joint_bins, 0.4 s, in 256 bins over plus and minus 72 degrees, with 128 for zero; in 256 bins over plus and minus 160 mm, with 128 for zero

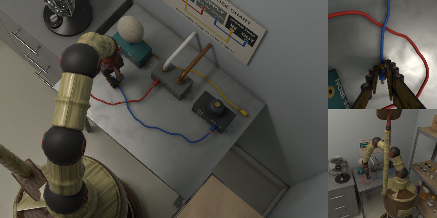R joints -37 30 39 86 -9 31 -36, 469 300 845, -2 -12 -99, -99 16 0, 17. Torso joints 311. Camera 88 -275 2681, 23 18 -96, 73 -69 5

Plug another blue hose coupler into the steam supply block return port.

128 124 127 131 129 130 127 1 128
